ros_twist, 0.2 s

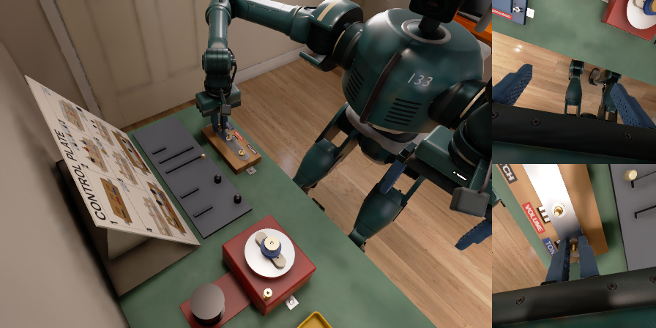R 363 -303 42, 0 0 -100, 97 -24 0, 14. L 403 223 295, 0 0 -100, 0 -100 0, 110. Base. Camera 762 209 678, -45 -44 -78, -74 67 5

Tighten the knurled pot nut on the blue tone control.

right_twist: {linear: {x: 0.000, y: 0.000, z: 0.000}, angular: {x: 0.00, y: 0.00, z: 0.00}}
right_gripper: {position: 0.000}
left_twist: {linear: {x: 0.000, y: 0.000, z: 0.000}, angular: {x: 0.00, y: 0.00, z: 0.00}}
left_gripper: {position: 0.110}
cmd_vel: {linear: {x: 0.000, y: 0.000}, angular: {z: 0.00}}
